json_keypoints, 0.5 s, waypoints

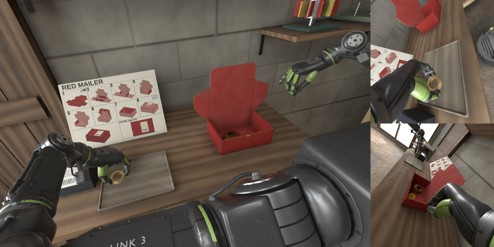R 453 -196 1043, 7 25 -97, 26 93 26, 0, tips 14 41 124, 21 51 126, 4 50 125, -12 51 122, -28 90 109. L 387 501 905, 8 5 -100, -48 88 1, 39, tips 15 -19 124, 24 -74 125, 6 -74 125, -10 -41 57, -22 -42 51. Base. Camera -64 351 1379, 80 -17 -57, -26 -96 -8
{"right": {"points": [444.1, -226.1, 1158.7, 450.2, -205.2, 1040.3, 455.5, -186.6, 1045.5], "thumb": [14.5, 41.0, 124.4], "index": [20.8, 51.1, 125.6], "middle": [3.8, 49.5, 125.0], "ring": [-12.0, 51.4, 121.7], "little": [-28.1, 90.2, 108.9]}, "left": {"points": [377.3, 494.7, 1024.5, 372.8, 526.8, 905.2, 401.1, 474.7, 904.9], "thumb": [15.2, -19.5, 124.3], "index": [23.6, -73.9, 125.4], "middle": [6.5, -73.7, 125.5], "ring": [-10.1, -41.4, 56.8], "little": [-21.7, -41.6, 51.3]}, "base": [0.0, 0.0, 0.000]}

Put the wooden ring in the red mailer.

{"right": {"points": [444.0, -226.6, 1158.5, 450.2, -205.6, 1040.1, 455.5, -187.1, 1045.4], "thumb": [14.9, 44.2, 123.4], "index": [21.0, 47.1, 123.9], "middle": [3.8, 48.8, 124.7], "ring": [-12.0, 51.8, 121.7], "little": [-28.0, 90.4, 109.0]}, "left": {"points": [394.6, 406.3, 1048.4, 395.4, 431.6, 929.0, 413.3, 391.1, 928.8], "thumb": [14.8, -34.4, 121.4], "index": [23.5, -69.1, 124.1], "middle": [6.3, -63.4, 122.5], "ring": [-10.5, -41.7, 56.7], "little": [-21.4, -41.8, 50.7]}}
